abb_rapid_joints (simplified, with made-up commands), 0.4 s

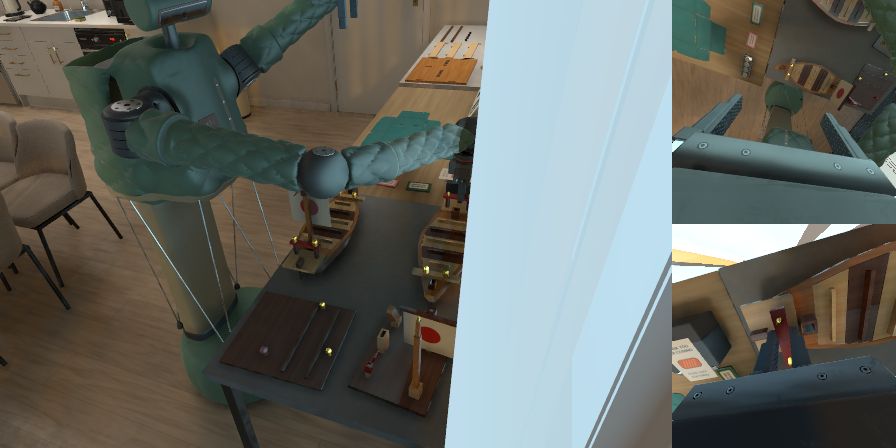R joints 86 4 -96 68 -92 82 -117, 869 188 120, -1 0 -100, 2 -100 0, 17. L joints 130 51 -88 120 -51 105 -98, 523 198 623, 0 0 -100, 14 -99 0, 110. Torso joints 697. Camera 1043 -1044 907, -36 73 -58, 92 39 -8
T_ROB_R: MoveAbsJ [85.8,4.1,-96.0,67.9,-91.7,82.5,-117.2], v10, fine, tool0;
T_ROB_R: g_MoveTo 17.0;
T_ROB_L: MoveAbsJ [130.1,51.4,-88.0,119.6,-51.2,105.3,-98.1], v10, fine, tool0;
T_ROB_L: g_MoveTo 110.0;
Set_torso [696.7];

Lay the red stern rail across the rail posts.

T_ROB_R: MoveAbsJ [85.7,4.3,-96.0,68.4,-92.1,81.9,-116.8], v10, fine, tool0;
T_ROB_R: g_MoveTo 30.0;
T_ROB_L: MoveAbsJ [130.1,51.4,-88.0,119.6,-51.3,105.3,-98.2], v10, fine, tool0;
